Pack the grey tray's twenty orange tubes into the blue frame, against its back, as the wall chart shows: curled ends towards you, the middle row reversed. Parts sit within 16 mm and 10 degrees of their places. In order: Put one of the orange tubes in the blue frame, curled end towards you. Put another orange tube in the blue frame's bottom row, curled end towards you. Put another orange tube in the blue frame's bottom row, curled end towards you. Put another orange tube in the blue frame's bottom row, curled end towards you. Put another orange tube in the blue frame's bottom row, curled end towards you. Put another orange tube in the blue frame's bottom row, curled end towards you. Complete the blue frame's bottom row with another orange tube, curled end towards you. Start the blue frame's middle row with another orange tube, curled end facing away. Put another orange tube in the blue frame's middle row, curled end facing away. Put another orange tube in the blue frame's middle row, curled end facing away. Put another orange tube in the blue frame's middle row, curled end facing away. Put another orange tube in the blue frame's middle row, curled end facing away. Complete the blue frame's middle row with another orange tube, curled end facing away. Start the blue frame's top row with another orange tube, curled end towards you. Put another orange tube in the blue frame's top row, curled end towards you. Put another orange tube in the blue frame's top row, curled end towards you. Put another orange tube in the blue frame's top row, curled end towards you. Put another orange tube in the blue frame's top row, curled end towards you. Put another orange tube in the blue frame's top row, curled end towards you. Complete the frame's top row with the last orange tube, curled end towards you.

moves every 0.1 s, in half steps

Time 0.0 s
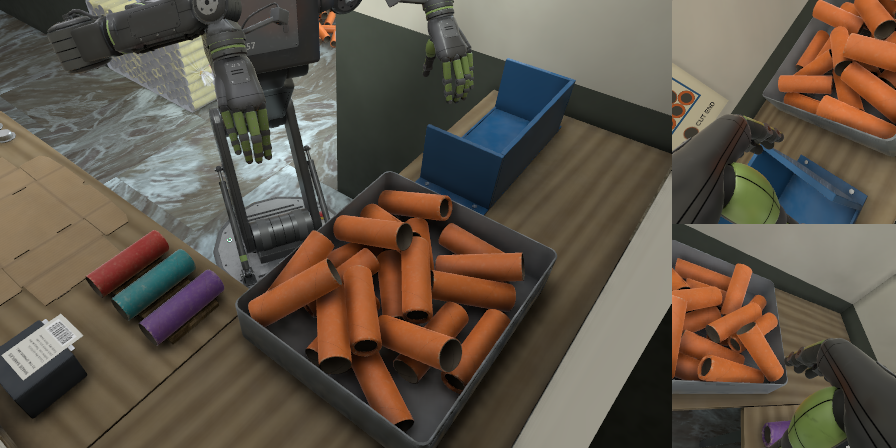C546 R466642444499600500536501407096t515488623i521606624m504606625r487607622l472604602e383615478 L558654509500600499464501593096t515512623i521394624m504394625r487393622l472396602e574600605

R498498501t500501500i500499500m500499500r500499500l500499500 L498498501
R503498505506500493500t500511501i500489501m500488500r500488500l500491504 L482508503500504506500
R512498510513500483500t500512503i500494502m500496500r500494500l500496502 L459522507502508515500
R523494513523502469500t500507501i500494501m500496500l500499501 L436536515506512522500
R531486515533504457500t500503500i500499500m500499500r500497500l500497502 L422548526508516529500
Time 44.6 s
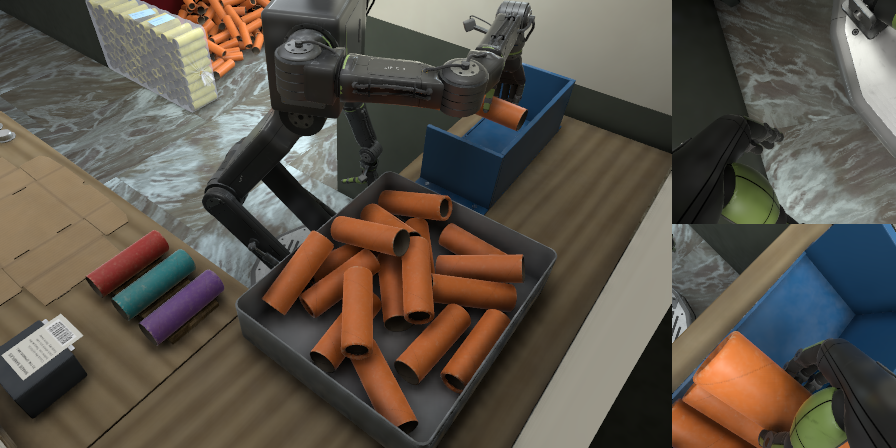C546 R596688529474581448550558565048t516515624i521577625m504579625r487580622l473577609e561637472 L519835624438572531426433510096t515512623i521394624m504394625r487393622l472396602e509711614

R499566496e498530499 Le505500497
R499538498
hold
R496500499
hold
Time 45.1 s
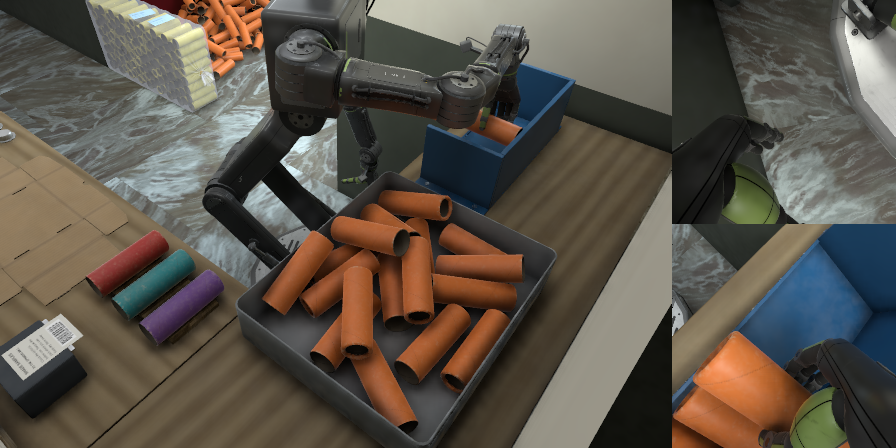C546 R596698529474581448550557565048t516515624i521577625m504579625r487580622l473577609e560642472 L518835624438572531426433510096t515512623i521394624m504394625r487393622l472396602e510711614

hold
hold
hold
R495496496
hold
hold
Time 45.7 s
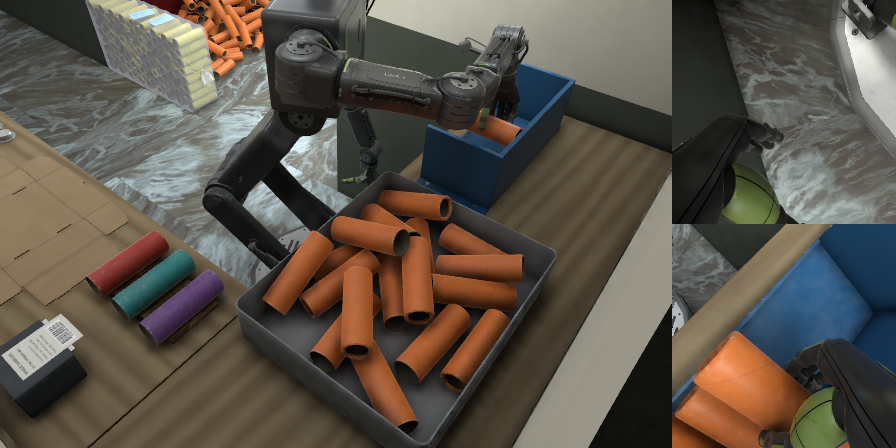C546 R596698529474582448550557565048t516515624i521577625m504579625r487580622l473577609e560642471 L518835624438572531426433510096t515512623i521394624m504394625r487393622l472396602e510711614

hold
R507510498508502492500t498512498i500494499m500497499r501498500l500499500
R513526497516502486500t500503500i500498500m500499500r500499500l500499500
R514546494519502485500t500499500i500501500m500501500r500501500l500501500
R513562491514502487500
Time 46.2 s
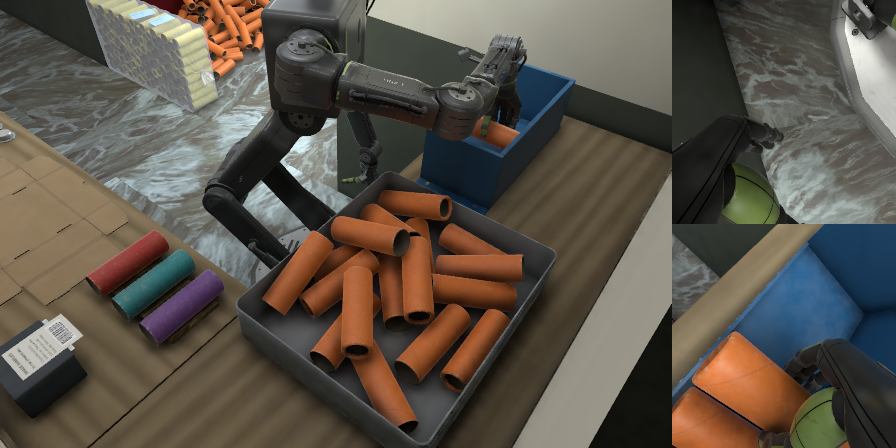C546 R599704529480588457555546570050t516513624i521578625m504579625r487580622l473577609e558646466 L518835624438572531426433510096t515512623i521394624m504394625r487393622l472396602e510711614

R508560488508500494500i500501500m500501500r500501500
R504550485503500497500
R502536486
R497522489t500494500i500507500m500506500r500506500l500508500
R496512491t499493500i500509500l500509501
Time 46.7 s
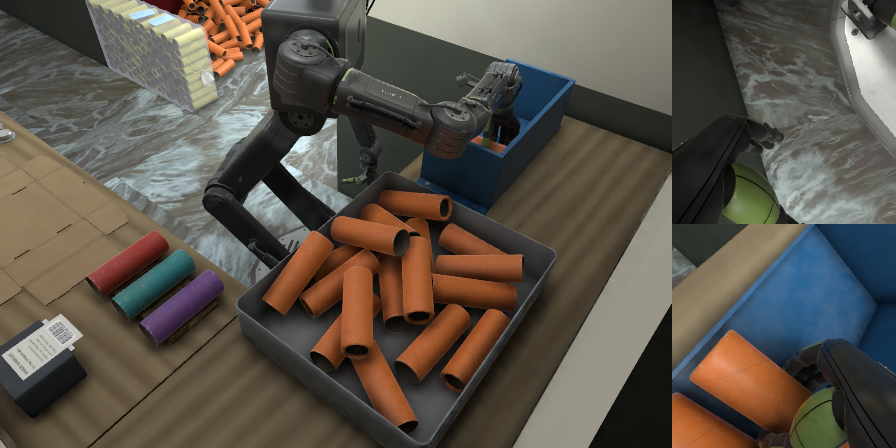C546 R600716526483590460556542571053t516512624i521579625m504581625r487582622l473580609e556654463 L518835624438572531426433510096t515512623i521394624m504394625r487393622l472396602e510711614

hold
R497508495t499497500i500510500l500502500
Ri500511500l500501499
Ri500513499
Rt499497500i500514499
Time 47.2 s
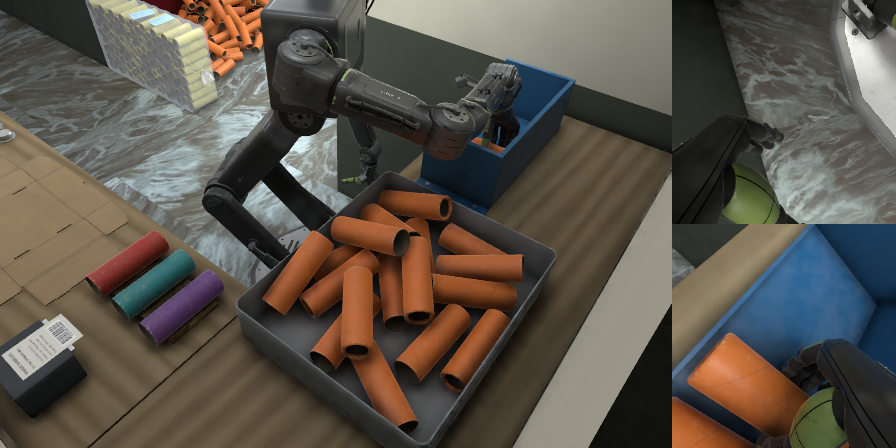C546 R600716526484590461556541571059t515509624i521580625m504586625r487587622l473588609e556654463 L518835624438572531426433510096t515512623i521394624m504394625r487393622l472396602e510711614

R497506495i499515499l500501500
R493494490t499496500i500515500
R488482482i500516500
R486468482t499493500
R484450483t499485500i500502500m500505500r500505500l500504499e501466482
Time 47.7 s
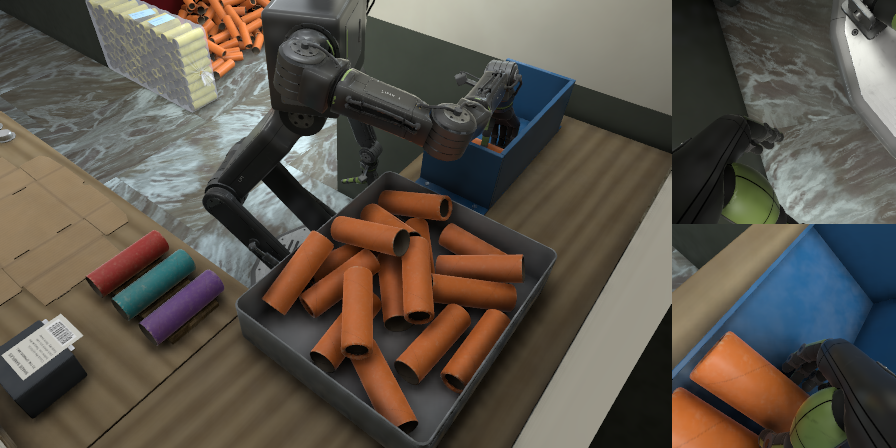C546 R599712524483590460556542571062t515514624i521597625m504586625r487587622l473589609e555652460 L518835624438572531426433510096t515512623i521394624m504394625r487393622l472396602e510711614

R477428471501498498500t499478499m500508500r500508500l500507498
R471412456502496492500t500487499i500498501
R466402443503494488500t501498500i500498501
R461400433503494488500t501503500
R458404428503494488500t501504501
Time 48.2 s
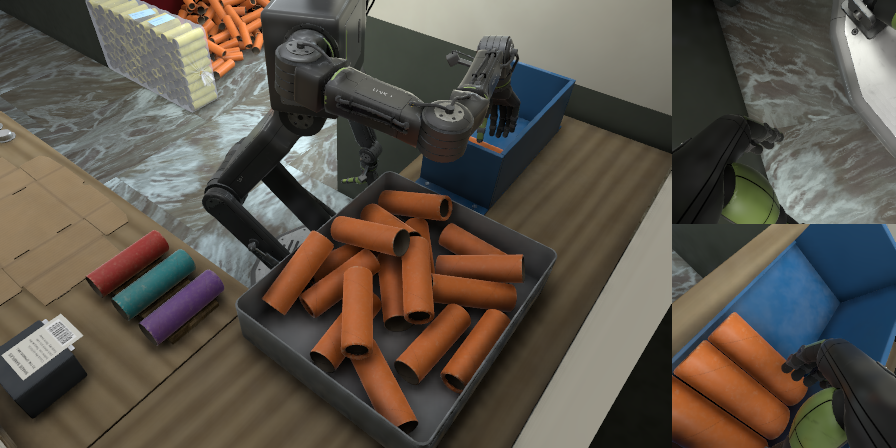C546 R592690512492592462557536574082t515497624i521595626m504594625r487594622l473594607e549641444 L518835624438572531426433510096t515512623i521394624m504394625r487393622l472396602e510711614

R456408421504492487500
R450424411504490485500t500501500
R445442401504490485500e399480409
R441462392507490483500e374492409
R438480387507488483500e353506415
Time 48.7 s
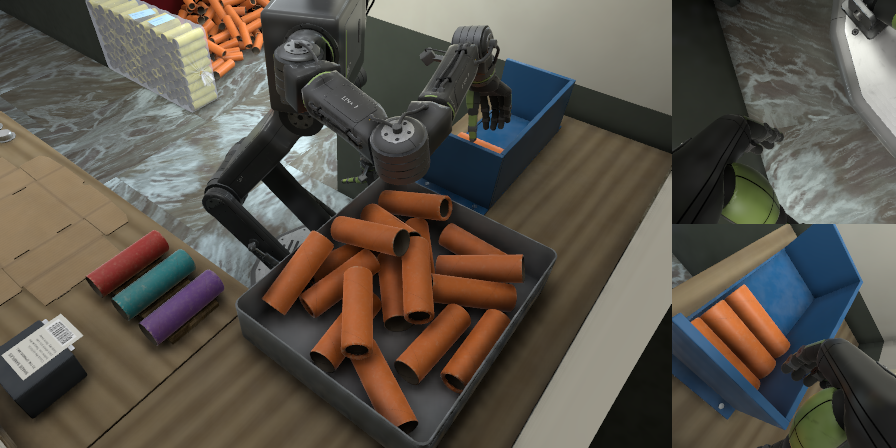C546 R579672487509594467554523581080t515499624i521595626m504594625r487594622l473595607e524634420 L518835624438572531426433510096t515512623i521394624m504394625r487393622l472396602e510711614

R437494385507488483500e335510431
R438500387507486481500
R440506388507486481500
R442510390507488483500
R446510397504488485500
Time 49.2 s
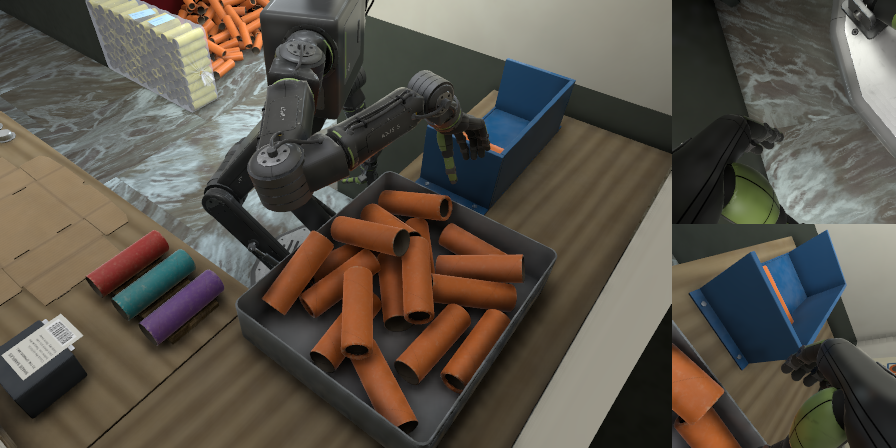C546 R563673456529593477547507588080t515499624i521595626m504594625r487595622l473595607e476635409 L518835623438572531426433509096t515512623i521394624m504394625r487393622l472396602e510711614

R451512407504488485500
R466510430503490488500
R480506453502494492500
R492504477
hold
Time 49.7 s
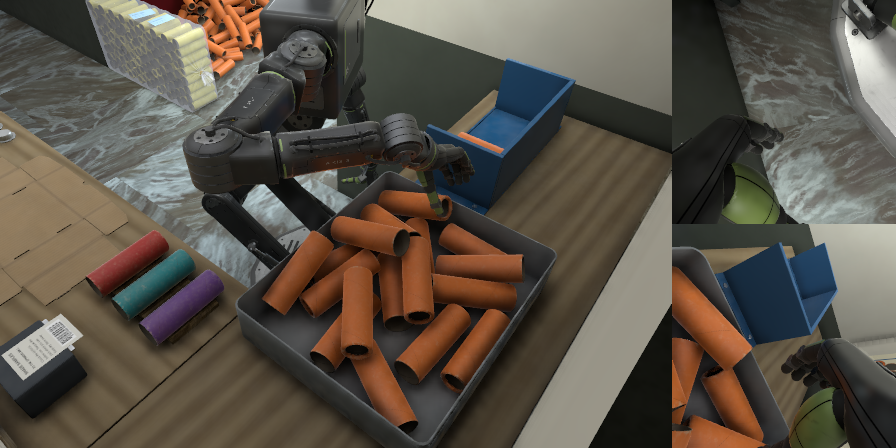C546 R555675440540590483540500591080t515499624i521595626m504594625r487595622l473595607e455630414 L518835623438572531426433509096t515512623i521394624m504394625r487393622l472396602e510711614

hold
R501498502
hold
hold
R503498503
R505500504
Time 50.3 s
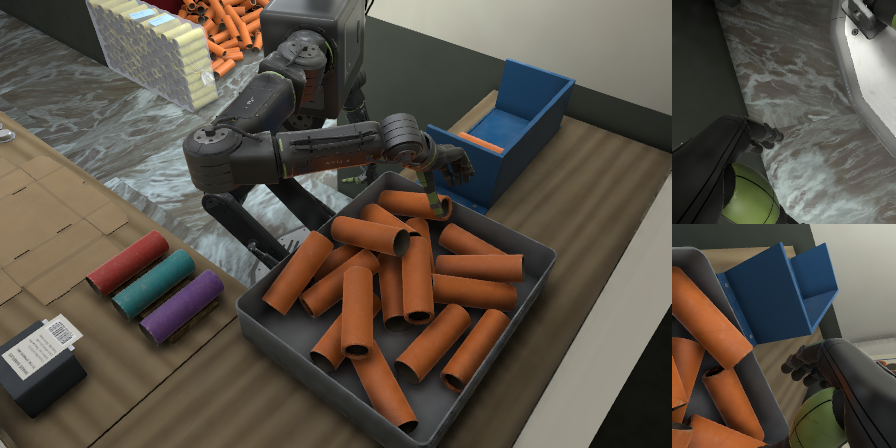C546 R555675440540590482541500591080t515499624i521595626m504594625r487595622l473595607e455631414 L518835623438572531426433509096t515512623i521394624m504394625r487393622l472396602e510711614

hold
hold
hold
B500501497
B499505486
B497510469
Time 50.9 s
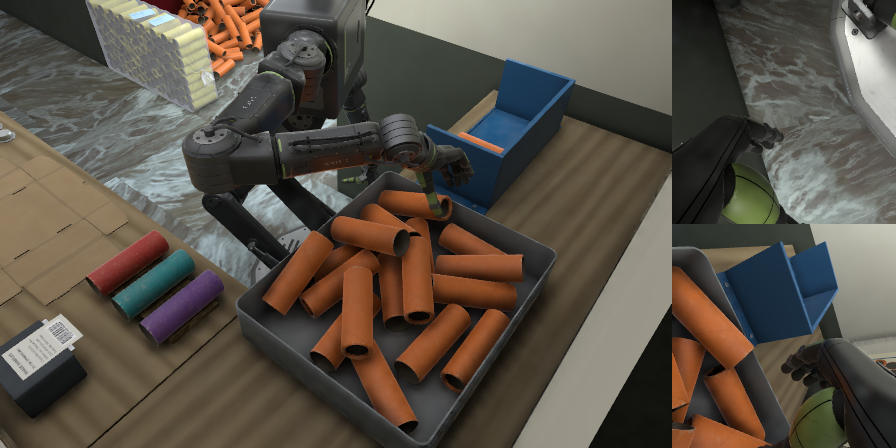C546 R553675439539590482542500591080t515499624i521595626m504594625r487595622l473595607e453631415 L520835624439572532426433511096t515512623i521394624m504394625r487393622l472396602e511711615

R500496506500498500500 B495515453
B494519442
B494522436
B494522434
R504500499 B495521437
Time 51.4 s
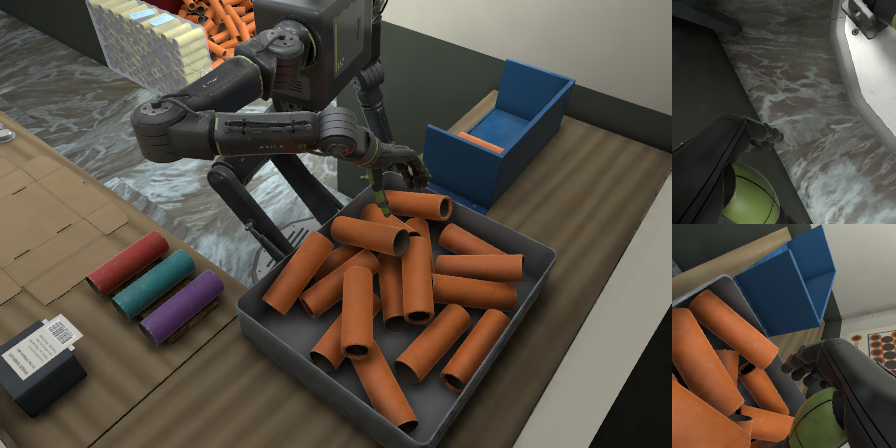C546 R529675439535590474560500580080t515499624i521595626m504594625r487595622l473595607e427631436 L536835626447572545430433526096t515512623i521394624m504394625r487393622l472396602e526711619

B496518445
B496514457
B497509472
hold
hold
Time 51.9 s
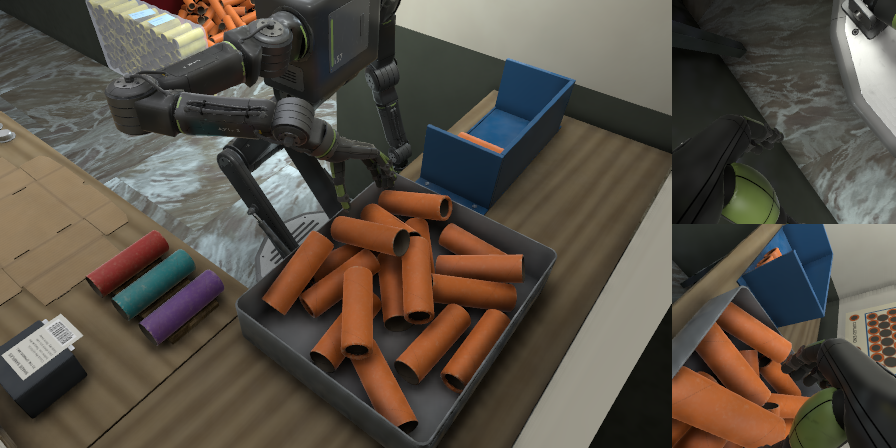C546 R515675441531590469570500571080t515499624i521595626m504594625r487595622l473595607e413631452 L548835625454572551435433536096t515512623i521394624m504394625r487393622l472396602e536711619

hold
hold
hold
R503502503
R502520501501496502500
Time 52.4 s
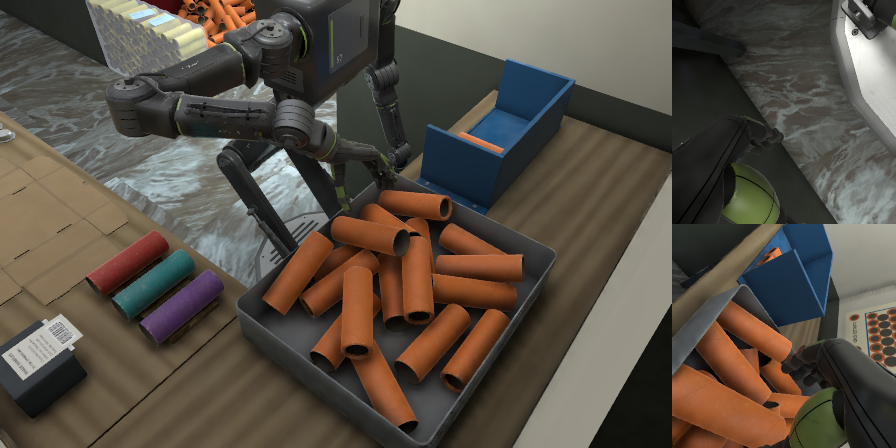C546 R515675440531590470570500571080t515499624i521595626m504594625r487595622l473595607e413631451 L547835625454572551435433535096t515512623i521394624m504394625r487393622l472396602e536711619

R501544496505492505500
R504568493508488508500
R507580491508486508500t500505500i500497499m500495500r500495500l500497501
R508578492505490505500
R510566493t500510500i500492500m500490500r500490500l500493502
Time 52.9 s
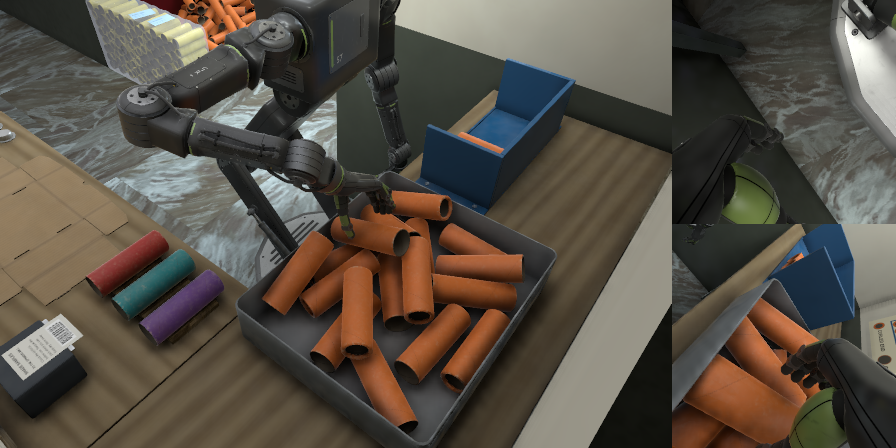C546 R516693439528593478563500578074t515503624i521592625m504590625r487591622l473590609e419633447 L547835625454572551435433535096t515512623i521394624m504394625r487393622l472396602e536711619

R510548494t500513500i500487500m500488500r500488500l499489500
R507534496t500513500i500487500m500488500r500488500l499491500
R505518497t500499500i500494500m500495500r500495500
R504506499t500499500m499500500r500496500l500498499
Rt500508500i500497500m500499500r500497500
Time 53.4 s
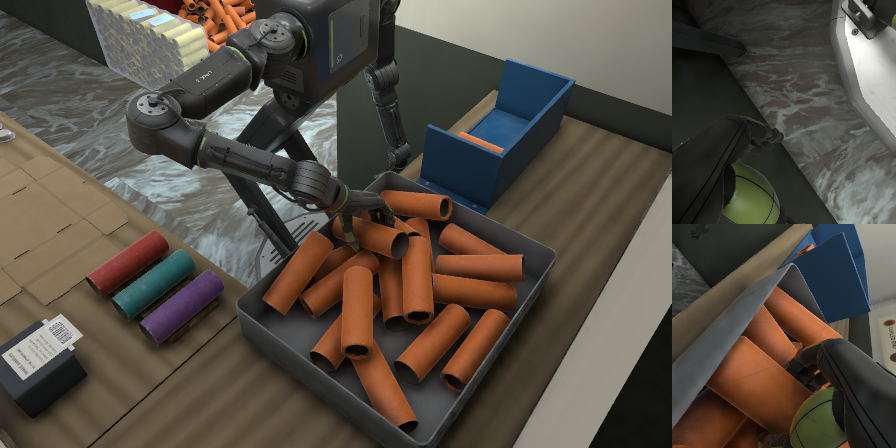C546 R517702438528593478563500578053t515511624i521580625m504579625r487578622l473579609e422635445 L547835625454572551435433535096t515512623i521394624m504394625r487393622l472396602e536711619

Rt501521497i500490499m500495499r500499500l500501500
Rt502527495i500486498m501492499r500497500l500498500
Rr501495499
R502494501t501520496m500492499r501495499l500495500
R504474499t500517497i500489499m500494499
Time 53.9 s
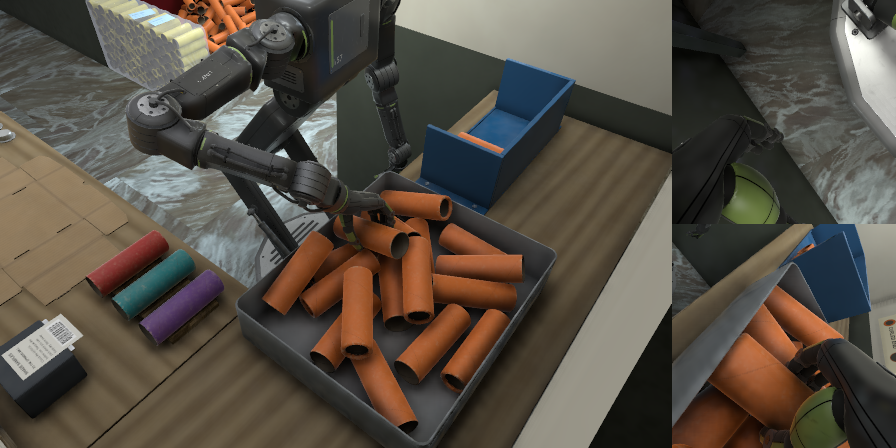C546 R518702438528593478563500578045t516517624i521577625m504577625r488576622l473576609e422635445 L547835625454572551435433535096t515512623i521394624m504394625r487393622l472396602e536711619

R510450503499500502500t500514498i500491499m500495499r500497500
R528434525501500502500t499511498i500493499m500497499r500498500l501500500
R548428551503498505500t498509499i500495500r500499500
R562426569502498507500t498507499i500496500m500498500r500498500l500501500
R569430580504498507500
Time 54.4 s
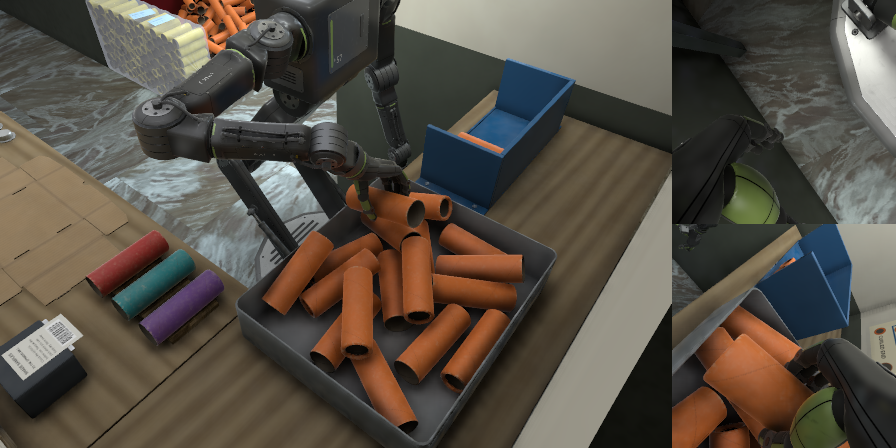C546 R526685447525594479562501578047t516515624i521577626m504576625r487576622l473575609e428636441 L547835625454572551435433535096t515512623i521394624m504394625r487393622l472396602e536711619

R570436584504498507500t499507499m500499500l499501500e584508461
R573438587504498507500i500497499e602500462
R575446589504500507500t500506500e615494468
R577456594504500507500t500507500e625492475
R577470594504498507500t500510499i500495500m500498500l500499500e632490487
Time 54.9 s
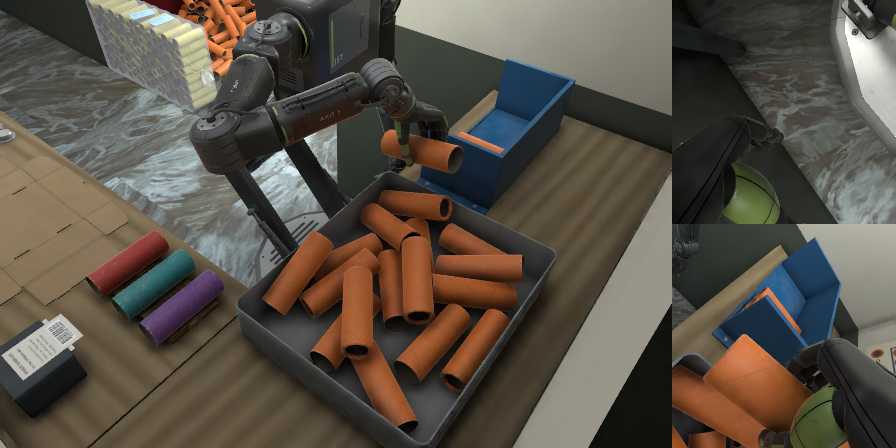C546 R546670471518597482561503579047t515514625i521577625m504576625r487576622l472576609e457636432 L547835625454572551435433535096t515512623i521394624m504394625r487393622l472396602e536711619

R579478597504498507500t500513498m500497499e635486499
R580486599504498507500t500512498i500494499e636486511
R580494599504498507500t500510498i500494499e632488525
R579506597506498508500t500509499i500495499m500498500e625494535
R579514597504498507500e620496546
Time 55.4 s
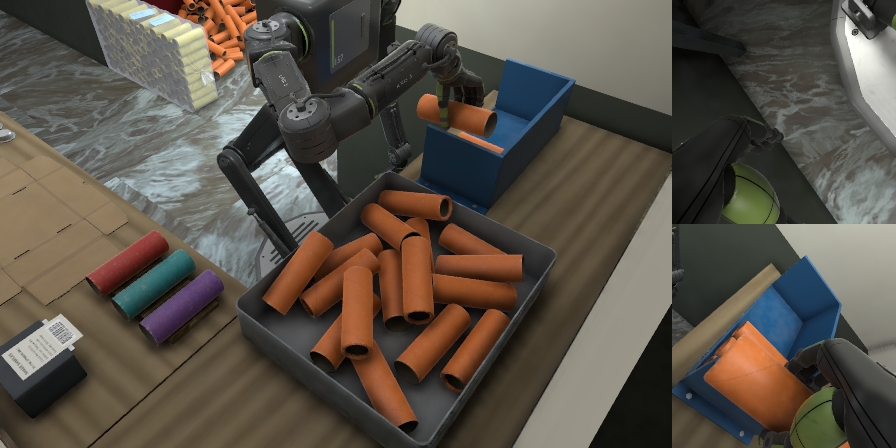C546 R567668498510599486559505581046t516515624i521577625m504576625r487576622l472575609e494633437 L547835625454572551435433535096t515512623i521394624m504394625r487393622l472396602e536711619

R577526596504498507500t500510499e613504557
R573536593504498507500t500511499e603512562
R571550586504498507500e591522567
R568560583505498505500e582530571
R565570579505498505500t500509499e573536574
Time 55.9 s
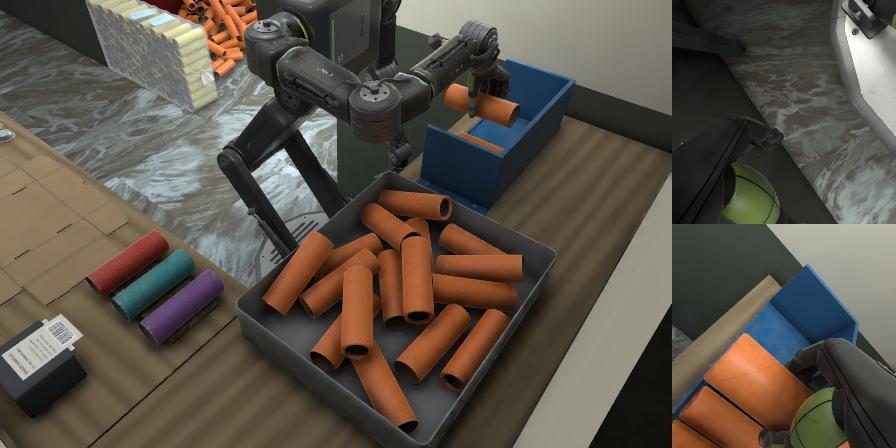C546 R588679523502599489557508582046t516515624i521577625m504576625r487576622l472575609e521636455 L547835625454572551435433535096t515512623i521394624m504394625r487393622l472396602e536711619

R562576576503498505500
R558574568503498503500
R549566562503498503500
R537548546501498502500t499509499
R523532529502498501500
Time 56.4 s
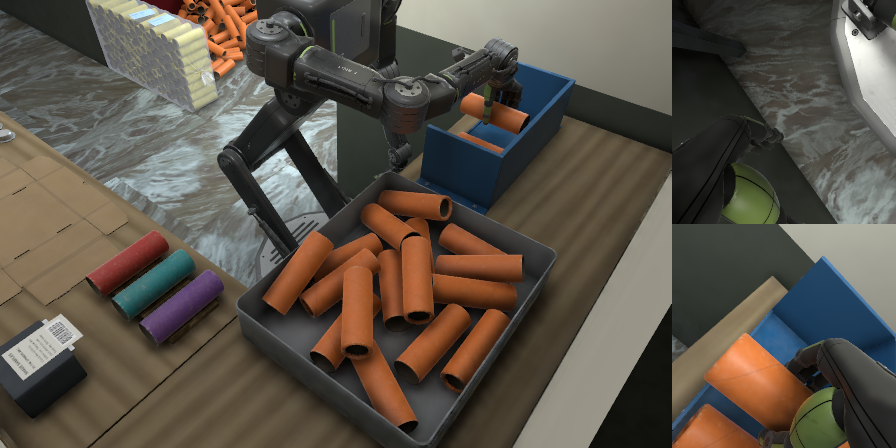C546 R602697542496599491555510583047t516515624i521577625m504576625r487576622l472575609e535646475 L548835625454572551435433536096t515512623i521394624m504394625r487393622l472396602e536711619

R509516511
R502506501
hold
R499498498
hold
hold
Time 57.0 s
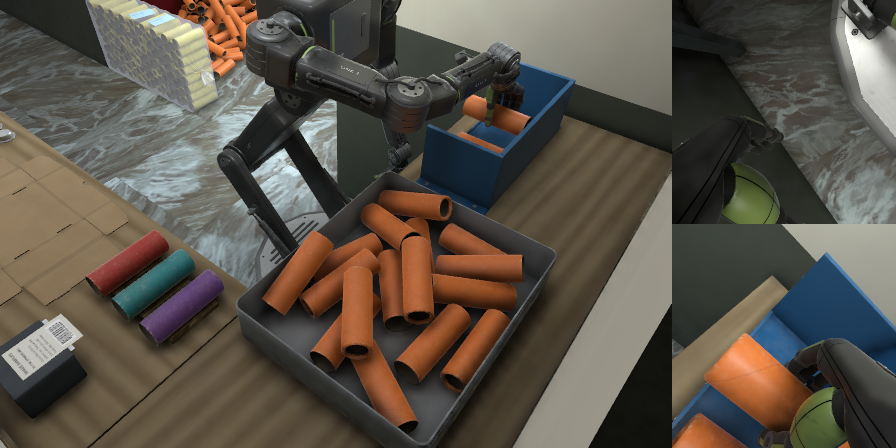C546 R604699543497600491554509583047t516515624i521577625m504576625r487576622l472575609e536648477 L547835625454572551435433535096t515512623i521394624m504394625r487393622l472396602e536711619

R497498497
R495496496
hold
hold
hold
R514512508498500499500t500505500i500498500m500499500r500499500
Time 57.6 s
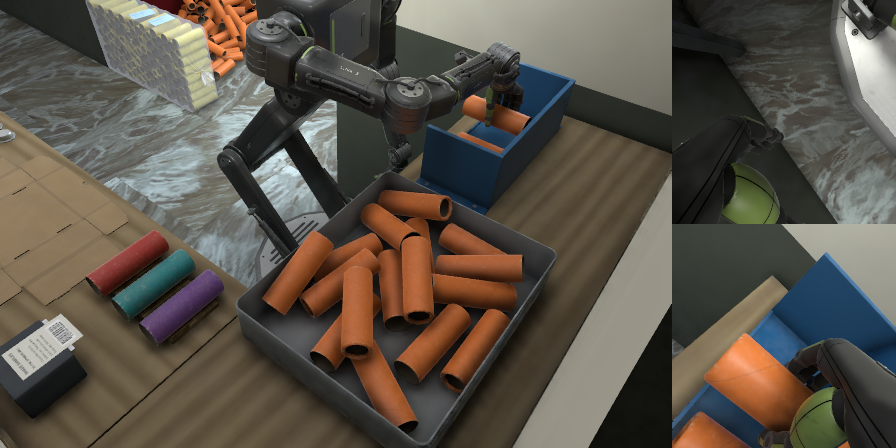C546 R603699543497600492554509583047t516515624i521577625m504576625r487576622l472575609e536648477 L547835625454572551435433535096t515512623i521394624m504394625r487393622l472396602e536711619

R530528513t500501500i500499500m500499500r500499500
R528548510499500498500t500498500i500502500m500502500r500502500l500502500
R519560499499500498500
R508560488e499526512
R501548482
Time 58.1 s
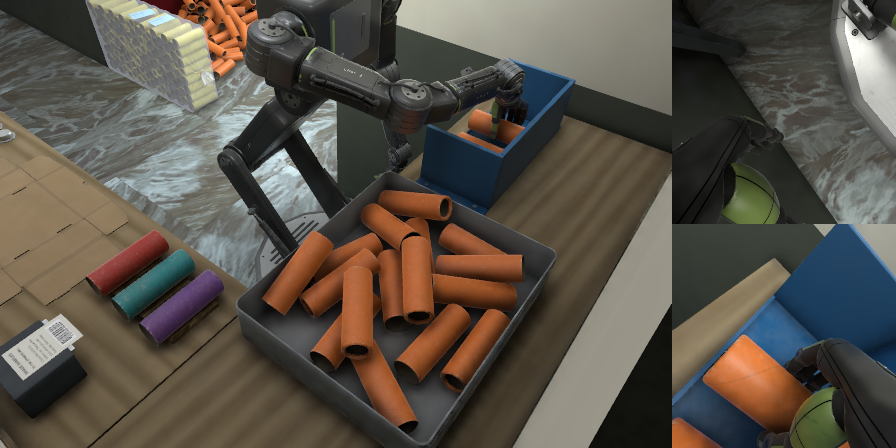C546 R610713544497599490554510583051t516513624i521579625m504578626r487578622l472577609e538654485 L547835625454572551435433535096t515512623i521394624m504394625r487393622l472396602e536711619

R493532479
R488516482t500495500i500506500m500507500r500508500l500508500
R491508489t500494500i500507500m500508500r500509500l501509500
Rl501507500
R499500498
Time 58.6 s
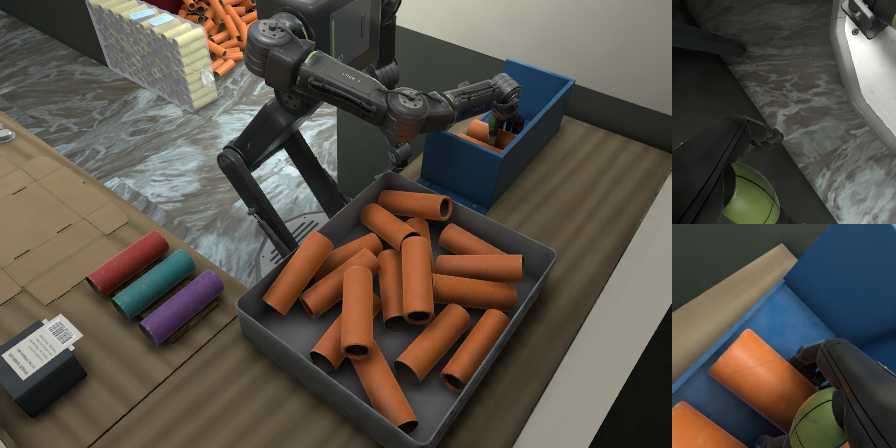C546 R608718540498600490554509583063t516508624i521586625m504586626r487586622l473586609e536657482 L547835625454572551435433535096t515512623i521394624m504394625r487393622l472396602e536711620

Rt499499500l500502500
R498498499
Rl500502500
R496496499l500501500
R490488491
R485478481
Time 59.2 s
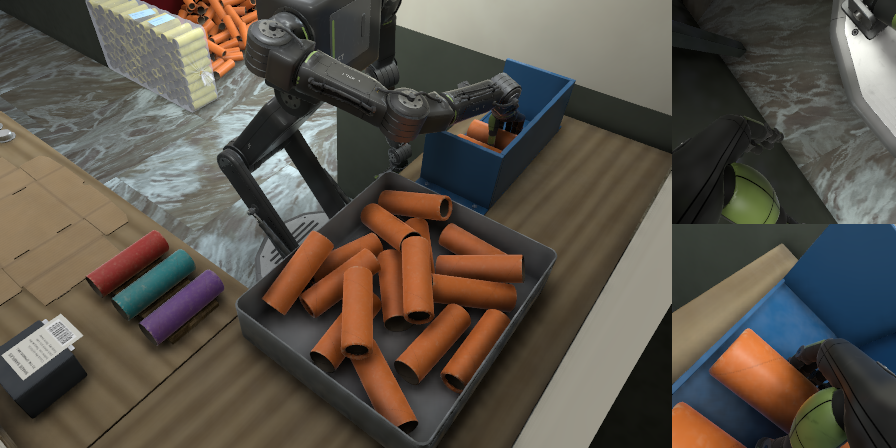C546 R608717539498599490554510583064t515507624i521586625m504586626r487587622l473589609e536657481 L548835625454572551435433535096t515512623i521394624m504394625r487393622l472396602e536711620

R481474478
R480470476498500499500
R481452478498506499500t501491500
R479432478500514500500t502483500i500502500m500502500r500502500l500502499
R468418458499532502500t503473499i500508500m500509499r500508500l500507497e478444444
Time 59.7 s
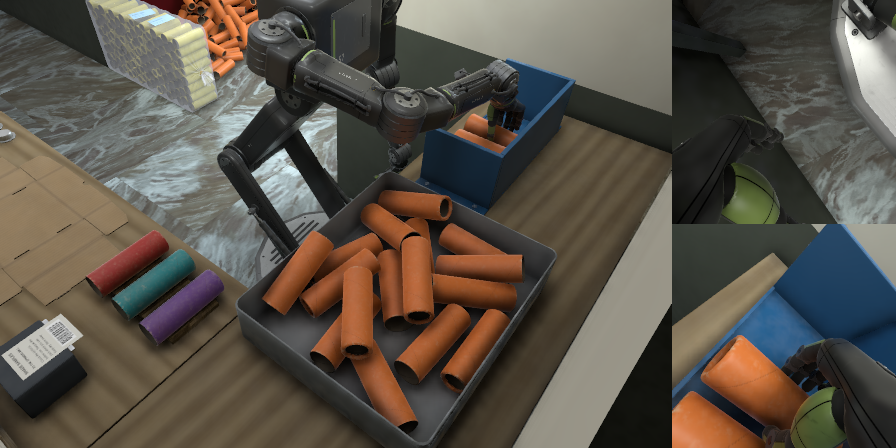C546 R604705535499599490558509581055t513517624i521587625m504587626r487587622l473589609e533651472 L548836625454572551435433535096t515512623i521394624m504394625r487393622l472396602e536711620

R456412436498548501500t504471498
R449414423498558501500t503476498i500505500m500505500
R450410428500560500500t500499500
R449418423498564501500t499507501
R446428418498570501500t498508501i500499500
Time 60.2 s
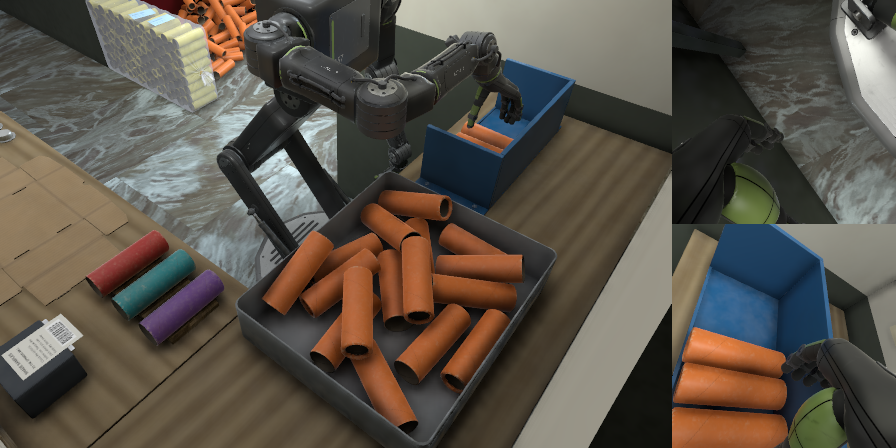C546 R592683516493599490591510540085t516495624i521595625m504595625r487595622l473596606e521634454 L547835625454572551435433535096t515512623i521394624m504394625r487393622l472396602e536711620

R442444411499574502500e444448455
R438460404499576504500
R436476403499578504500
R436488403499578504500
R438494404497578503500
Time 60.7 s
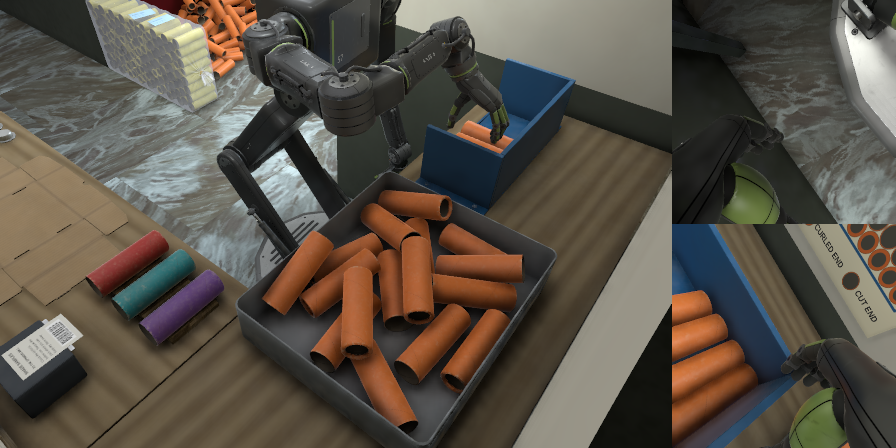C546 R575673491487599497595512471081t515499624i521594625m504594625r487595622l473596606e505625443 L547835625454572551435433535096t515512623i521394624m504394625r487393622l472396602e536711619

R440498404499576504500
R438498404499578504500e450490478
R436498403499578504500
R436498403499578504500
R438500404501578504500e450482486
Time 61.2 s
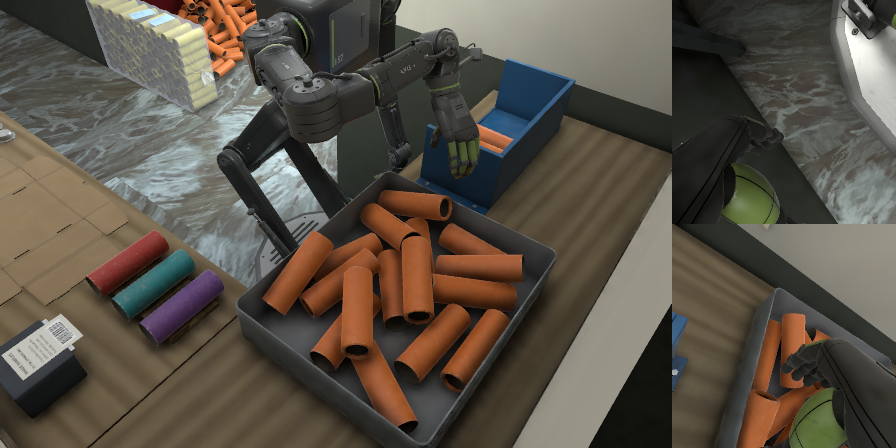C546 R559673465486599507551513415081t515499624i521594625m504594625r487595622l473596606e491624436 L547835625454572551435433535096t515512623i521394624m504394625r487393622l472396602e536711619

R437500406501576504500e448460492
R436498403501578502500e447456496
R437500406501578502500e451466497
R437502406501576502500e457476498
R437504406501576502500e459488497
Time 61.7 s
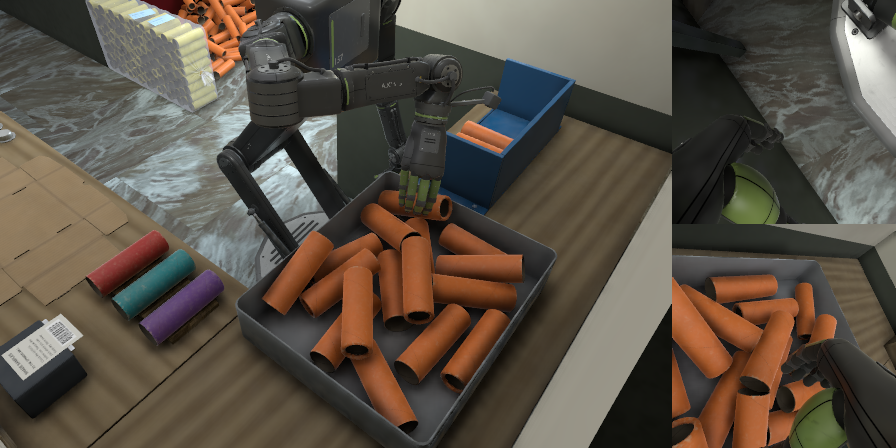C546 R542674439493598517481515403081t515499624i521594625m504594625r487595622l473596606e477615435 L547835625454572551435433535096t515512623i521394624m504394625r487393622l472396602e536711619

R437506407503576503500e465492499
R437508407504576501500e469500498
R437508407502576501500
R437510407502576501500
R438512410502574501500
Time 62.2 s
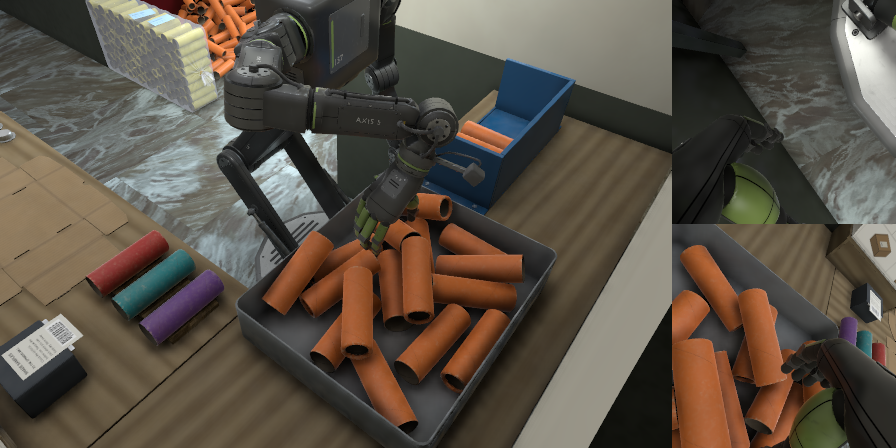C546 R526676413507598520421518441081t515499624i521594625m504594625r487595622l473596606e468617433 L547835625454572551435433535096t515512623i521394624m504394625r487393622l472396602e536711620

R441510415502570501500
R448508427500562500500e503510497
R461506446500548500500
R475502464500532500500
R488500484
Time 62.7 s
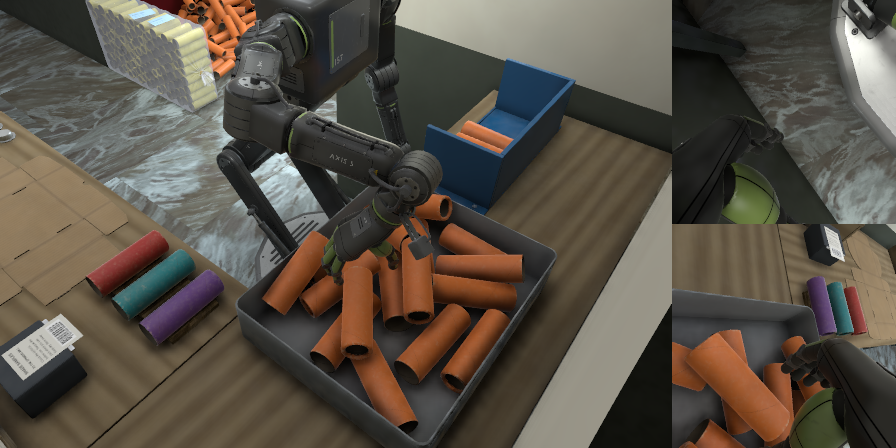C546 R513679394516597516402518488081t515499624i521594625m504594625r487595622l473596606e468621433 L547835625454572551435433535096t515512623i521394624m504394625r487393622l472396602e536711619

R497498497498504499500
hold
hold
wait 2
R501498502
R503498505
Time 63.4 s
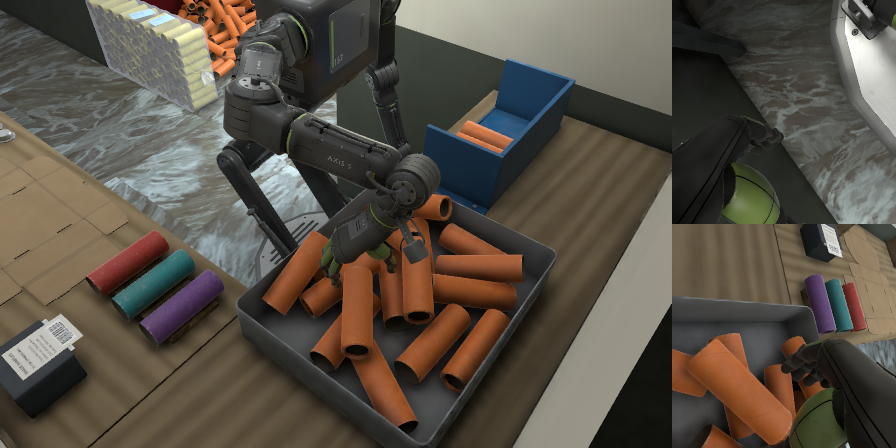C546 R513679394517597515402518490081t515499624i521594625m504594625r487595622l473596606e468621433 L547835625454572551435433535096t515512623i521394624m504394625r487393622l472396602e536711619

hold
R501496502
hold
hold
R492518492504504499500
R485540481509510496500
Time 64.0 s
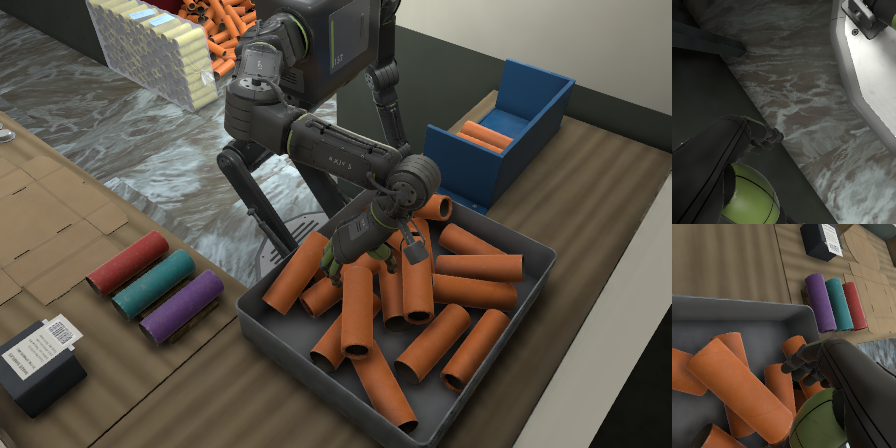C546 R513680393517597516402519491081t515499624i521594625m504594625r487595622l473596606e469622433 L547835625454572551435433535096t515512623i521394624m504394625r487393622l472396602e536711619

R478562473514514494500
R477574471517514492500t500506501i500495500m500495500r500496500l500496502
R488572484512510493500
R502562501t500511500i500490500m500490500r500491500l500492503
R507548510t500511500i500487500m500488500r500489500l500486501
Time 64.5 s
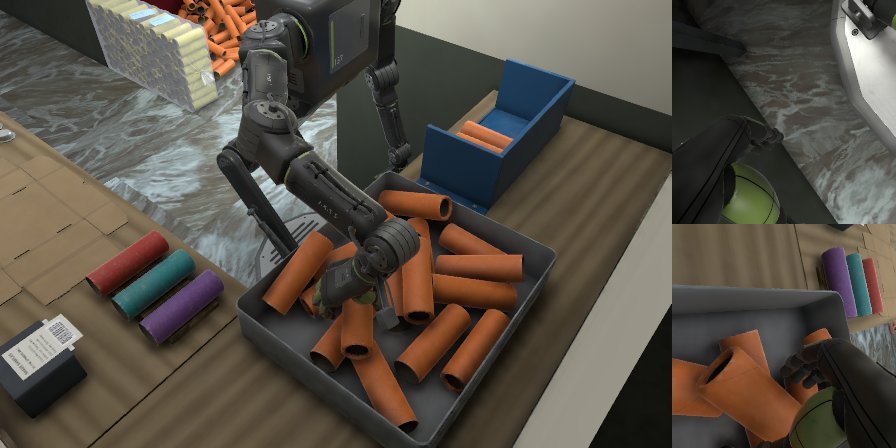C546 R509699388524594525403524503068t515505625i521588625m504589625r487590622l473591608e473632432 L547835625454572551435433535096t515512623i521394624m504394625r487393622l472396602e536711619

R507534510t500510500i500488500m500488500r500489500e506508502
R505518505t500504500i500495500m500495500r500495500l500497499
R501504502t500503500i500497500m500496500r500495500l500499500
Rm500499500r500493500l500495500
Rt501513498i500493499m500496499
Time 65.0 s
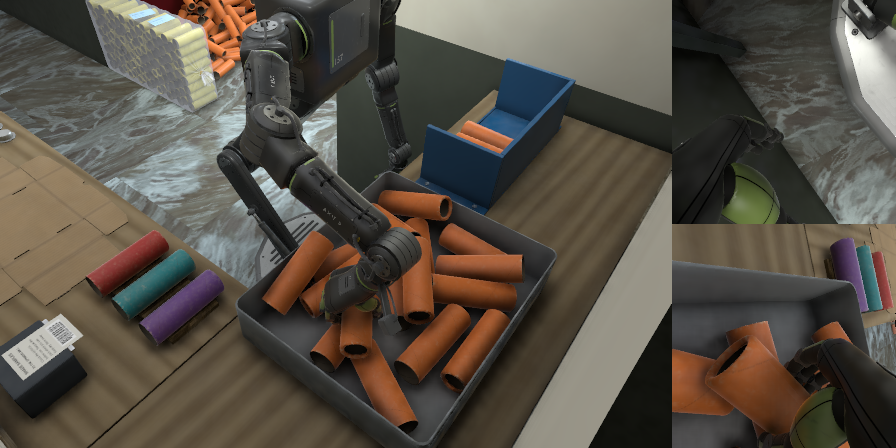C546 R510704390524594525403524503050t515512625i521577625m504578626r487578622l473579609e474633432 L547835625454572551435433535096t515512623i521394624m504394625r487393622l472396602e536711619

Rt501524496i500489498m500494498r500497499
Rt501526495i500488498m500494498r501496499
R499496502i500487498m500492498l500497500
R499476502t500521496i500488498m500492499r501497499
R503452505500496500500t499518497i499489498m500493499l500497500
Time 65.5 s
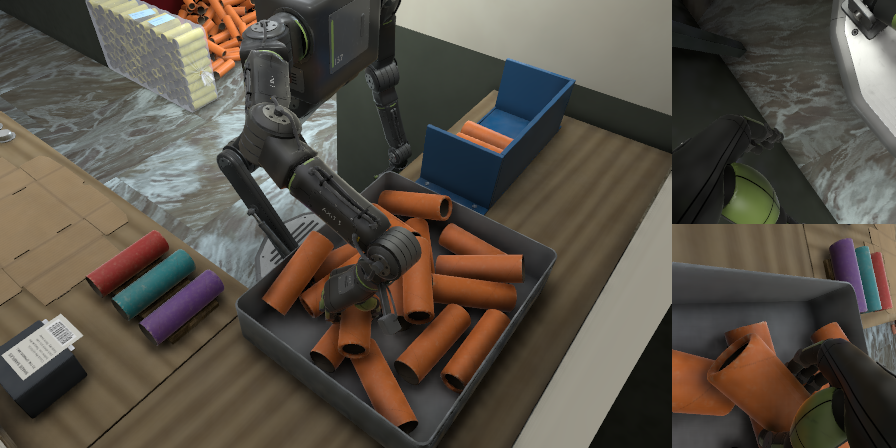C546 R510702390524594525403524503046t516515624i521576625m504576625r487578622l473573609e474632432 L547835625454572551435433535096t515512623i521394624m504394625r487393622l472396602e536711619

R520438526499478504500t499516498i499491499m501494499
R541434553498458506500t499514498i500492499m501495499r500498500
R560436573498442508500t498512498i500493499m500496499r500499500
R568442583497434510500t498511499e519458507
R573446589495430509500t498510499i500495500m500497500
